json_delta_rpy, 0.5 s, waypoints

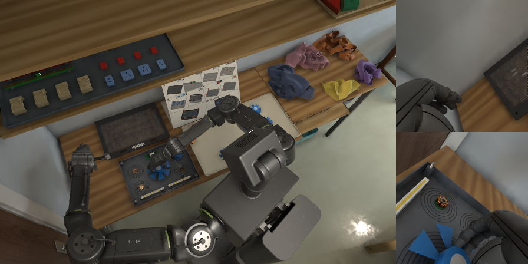R 461 70 48, 0 0 -100, 49 87 0, 38, tips 13 11 104, 20 62 105, 5 63 105, -9 36 47, -18 35 43. L 600 279 283, 0 0 -100, -97 26 0, 81, tips 13 10 103, 18 -89 104, 3 -90 105, -11 -90 102, -24 -88 86. Base. Camera 11 319 1362, 31 -36 -88, -71 -71 4

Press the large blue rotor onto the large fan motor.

{"right": {"position": {"x": 0.1, "y": -2.0, "z": 0.3}, "grip": 0.29, "thumb": {"thumb_x": 0.1, "thumb_y": 9.6, "thumb_z": -0.9}, "index": {"index_x": 0.0, "index_y": -3.1, "index_z": 0.0}, "middle": {"middle_x": 0.0, "middle_y": -5.9, "middle_z": -1.3}, "ring": {"ring_x": -0.3, "ring_y": -0.5, "ring_z": -0.5}, "little": {"little_x": 0.4, "little_y": 0.0, "little_z": 0.0}}, "left": {"position": {"x": -0.1, "y": -0.4, "z": 0.3}, "rotation": {"roll": 0.1, "pitch": 0.0, "yaw": 0.0}}, "base": {"forward": 0.1, "left": 0.0, "turn_left": 0.0}}
